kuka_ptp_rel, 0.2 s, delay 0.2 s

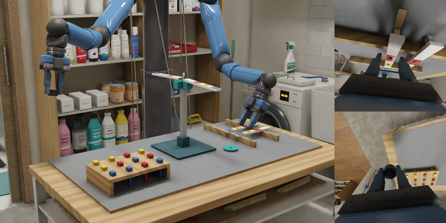R joints 38 57 50 0 -92 -51, 632 -641 283, 21 -16 -97, -20 96 -20, 33. L joints 12 17 72 35 -89 -88, 563 186 53, 14 -55 -82, 97 25 0, 48. Torso joints 825. Base. Camera 2213 -791 612, -91 33 -26, 35 94 0

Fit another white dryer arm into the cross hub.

R: PTP_REL {A1 -0.02, A2 0.03, A3 -0.08, A4 -0.01, A5 0.04, A6 0.01}
R: GRIP(21.2)
L: PTP_REL {A1 0.00, A2 0.03, A3 -0.18, A4 0.00, A5 0.11, A6 -0.08}
L: GRIP(12.3)
